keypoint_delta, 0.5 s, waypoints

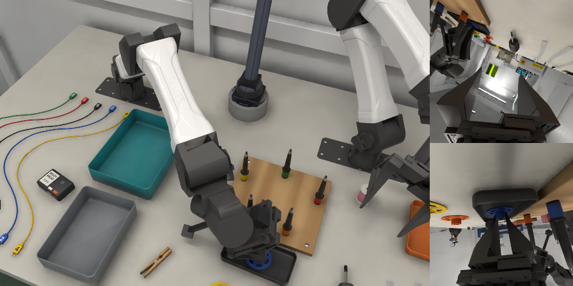R 88 726 360, 71 70 -10, 14 0 99, 17. L 297 635 385, -64 41 -65, 76 24 -60, 75. Camera 746, 0 75 66, 100 0 0

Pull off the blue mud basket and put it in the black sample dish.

R499493502494505476503502533
